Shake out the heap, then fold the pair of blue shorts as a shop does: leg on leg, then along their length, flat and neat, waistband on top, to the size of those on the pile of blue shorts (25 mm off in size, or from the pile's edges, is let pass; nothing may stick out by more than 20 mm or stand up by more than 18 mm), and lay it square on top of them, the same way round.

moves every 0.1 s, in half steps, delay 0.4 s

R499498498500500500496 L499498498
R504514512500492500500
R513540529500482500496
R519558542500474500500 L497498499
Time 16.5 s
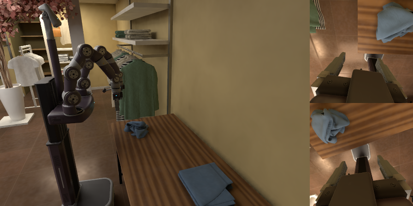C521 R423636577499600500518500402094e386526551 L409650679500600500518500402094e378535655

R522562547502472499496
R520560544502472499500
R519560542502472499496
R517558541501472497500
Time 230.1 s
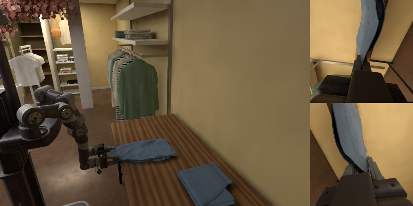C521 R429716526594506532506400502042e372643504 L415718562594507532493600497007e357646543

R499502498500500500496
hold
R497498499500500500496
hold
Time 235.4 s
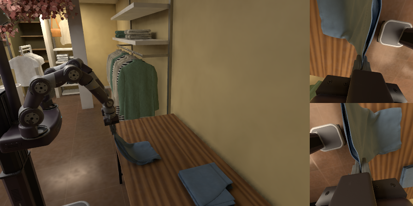C521 R425661524507600504594492533008e385551495 L412661561507600502406508467007e364549556

hold
hold
hold
hold
hold
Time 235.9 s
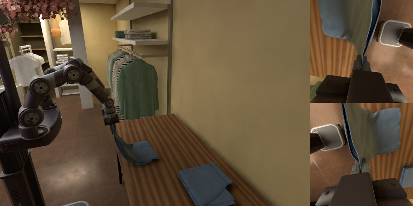C521 R425661524507600503594492533008e385550495 L412660561507600502406507468007e364549556

hold
R495498498 L495498498 B502500500
R491498496 L492498497 B503500500
R489498497 L489500497 B505500500
R488498495 L487500496 B506500500
R484496495 L482498496 B507500500
R481498494 L481498494 B508500500
R478498493 L478498493 B510499500
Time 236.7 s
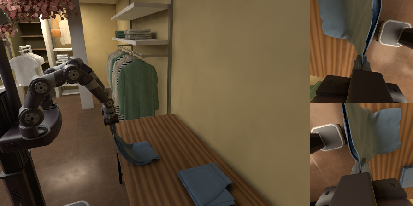C521 R425661524507600504594492533008e385550495 L411661561507600502406507468007e365549556

R478498491 L478498493 B511499500
R477498490 L476498492 B512500500
R475496491 L473498491 B513500500
R470498491 L471498492 B514500500
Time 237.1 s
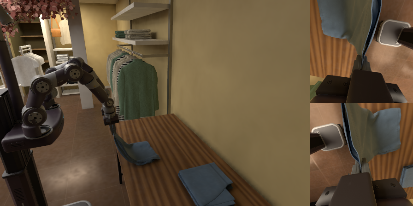C521 R425661524507600504594492533008e386549496 L411661561507600502406507468007e366548557

R469498492 L470498491 B515499500
R469498489 L469498489 B516499500
R468498487 L467498488 B516500500
R467498488 L467498488 B516500500
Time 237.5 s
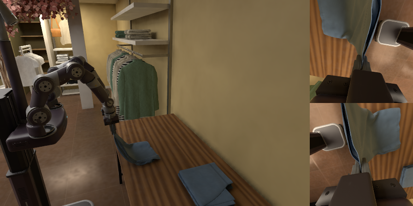C521 R425661524507600504594492532008e388547497 L411661561507600502406507468007e369546558

R466496491 L466498491 B517500500
R465496489 L465498489 B517499500
R465498489 L467498488 B517499500
R465498489 L467498488 B517499500
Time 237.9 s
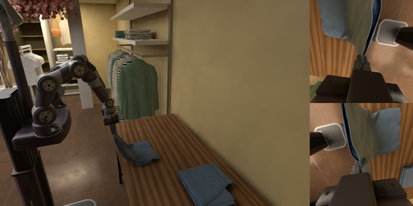C521 R425661524507600504594492532008e391545498 L411661561507600502406507468007e372544558

R467498488 L467498488 B518500500
R467498488 L467498488 B517500500
R465500489 L466498491 B517500500
R468498490 L465498489 B516500500
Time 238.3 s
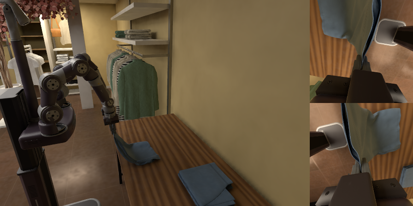C521 R425661524507600503594492532008e395543500 L411660561507600502406507468007e377541559

R468498490 L468498487 B516499500
R469498489 L471498488 B515499500
R472498490 L472498490 B514500500
R473498491 L473500491 B513500500
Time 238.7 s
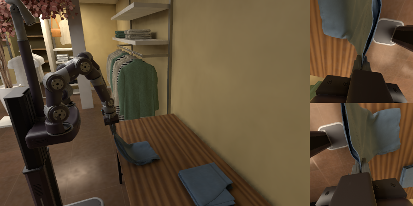C521 R425661524507600503594492532008e399541501 L412660561507600502406507468007e380539561

R474498493 L474498493 B512500500
R476498492 L476498492 B511499500
R478498493 L478498493 B510500500
R481498494501500502500 L483498493 B509500500
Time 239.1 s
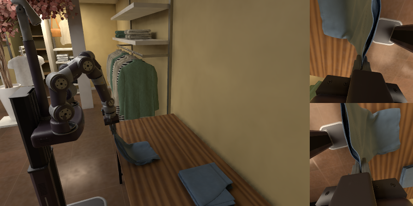C521 R426661524507600503594492532008e401540502 L412660561507600502406507468007e383538561

R484498495 L486498494 B508500500
R487498496 L487500496 B506499500
R488498495 L487500496 B505500500
R491498496 L489498497 B504500500
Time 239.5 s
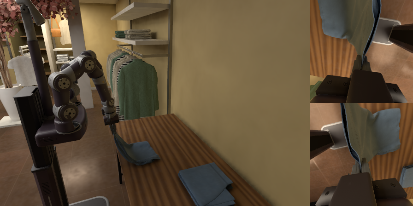C521 R426661524507600503594492533008e403539503 L412660561507600502406507468007e385537562

R492498497
R496498500 L497498499
hold
hold
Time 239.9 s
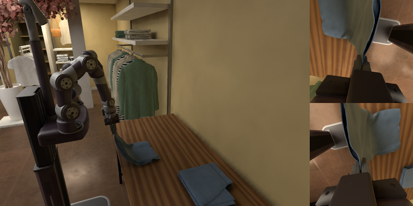C521 R426661524507600504594493532008e404539503 L412661561507600502406507468007e387537562

hold
hold
B502500500
B512500500
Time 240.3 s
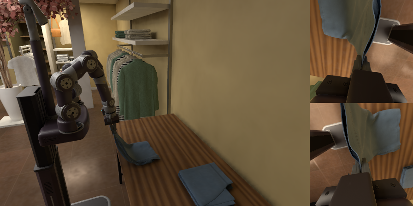C521 R426661524506600504594493532008e405539503 L412660561507600502406507468007e387537562

B527499500
B541499500
B547499500
B545499499
B535499499
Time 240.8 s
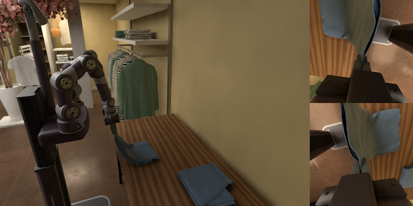C521 R426660524507600504594492532008e406539504 L413660562507600502406507468007e389537563

B518499500
hold
hold
hold
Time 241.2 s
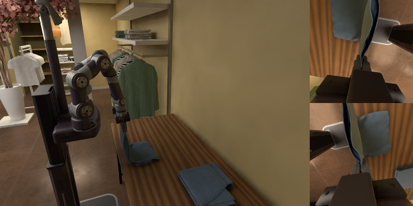C521 R445661531506600503594493532008e423539510 L432661568506600502406507468007e406537569

hold
hold
hold
hold
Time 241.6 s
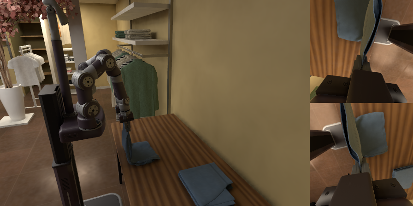C521 R448660531507600504594492532008e427538511 L434660569507600502406507468007e409537570

hold
hold
hold
hold
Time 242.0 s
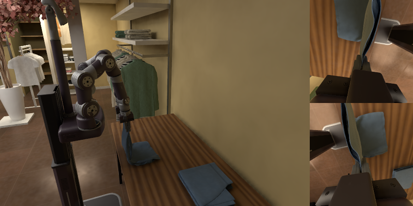C521 R449661532506600503594493532008e428539511 L435661569506600502406507468007e410537570

hold
hold
hold
hold
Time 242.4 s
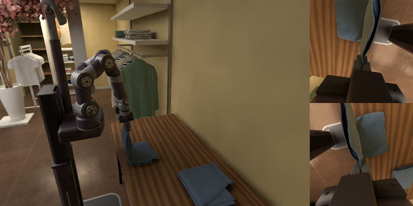C521 R448661532507600504594493532008e428539511 L435660569507600502406507468007e410537570

hold
hold
R511512503497500504500 L511512503500500504500
R522524507495500507500 L524524508497500508500
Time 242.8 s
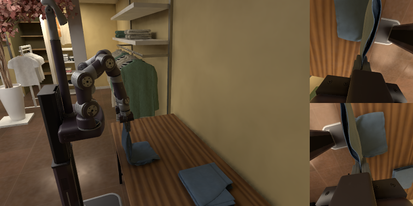C521 R449661532506600504594493532008e428539511 L435660569507600502406507468007e410537570

R530530509494500510500 L533532512497498511500
R533530512497500511500 L536534513498500510500
R532532510498500510500 L533534512497500508500
R532534510497500508500 L531534511497500508500
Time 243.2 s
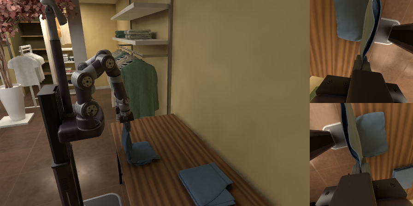C521 R449662532506600503594494532008e429539512 L436661569506600502405506468007e412538570

R532536510497500506500 L533536512497500508500
R538540512497500508500 L539540514497500508500
R542542512497500508500 L541544515497500506500
R543544514497500508500 L543546514497500506500
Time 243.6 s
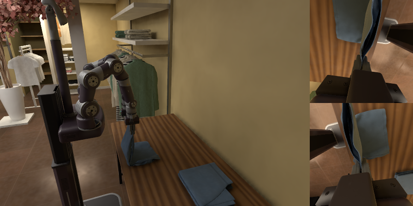C521 R456669535498600500595502533008e438546517 L443669572498600500405498468007e422545572

R543546514497500506500 L541546515497500508500
R542544512498500505500 L540544515499500507500
R540542511498500505500 L539542514498500505500
R538540512498500505500 L536542513498500505500
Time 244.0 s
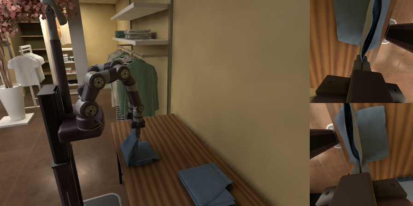C521 R464677537491600497594509532008e448556521 L451677575491600497406491468007e432555575

R535538511498500505500 L534540514498500505500
R535536511498500505500 L534538514497500504500
R535536511 L533536512499500503500
R532536510499500503500 L533536512500500504500
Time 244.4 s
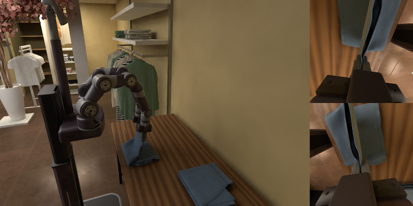C521 R474687540486599495593515532008e456569524 L461687578485599495407485468007e439568578

R532534510498500505500 L531534511500500504500
R532532510 L531534511499500503500
R531532508499500503500 L531532511499500503500
R527528509499500503500 L528530510499500503500
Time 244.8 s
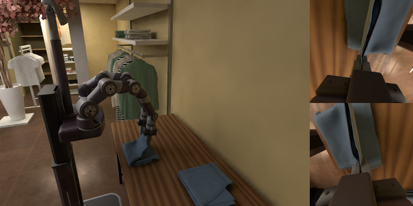C521 R482696543481598494593520532008e462580525 L468696581482598493407480468007e444580581

R516516505 L514518506
hold
R499498498
L497496499
